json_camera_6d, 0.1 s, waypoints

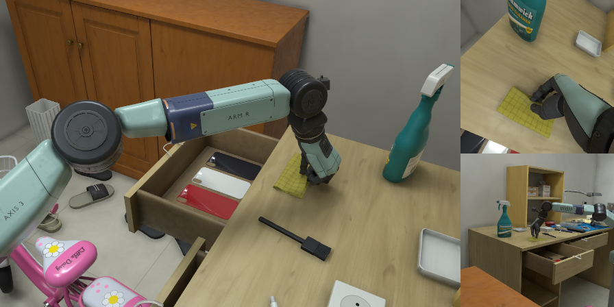R 179 44 894, -27 50 82, 83 55 -7, 0, tips 14 37 125, 24 51 126, 6 55 125, -10 42 61, -22 40 55. Camera 720, 6 -79 -61
{"arm": {"position": [0.179, 0.044, 0.894], "rotation": [0.487, -0.668, 0.563, 0.832, 0.551, -0.066], "gripper": 0.000, "thumb": [0.014, 0.037, 0.125], "index": [0.024, 0.051, 0.126], "middle": [0.006, 0.055, 0.125], "ring": [-0.010, 0.042, 0.061], "little": [-0.022, 0.040, 0.055]}}

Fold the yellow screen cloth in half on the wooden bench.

{"arm": {"position": [0.184, 0.039, 0.888], "rotation": [0.487, -0.668, 0.562, 0.833, 0.550, -0.067], "gripper": 0.017, "thumb": [0.015, 0.032, 0.124], "index": [0.024, 0.064, 0.125], "middle": [0.006, 0.062, 0.125], "ring": [-0.010, 0.041, 0.063], "little": [-0.021, 0.039, 0.057]}}
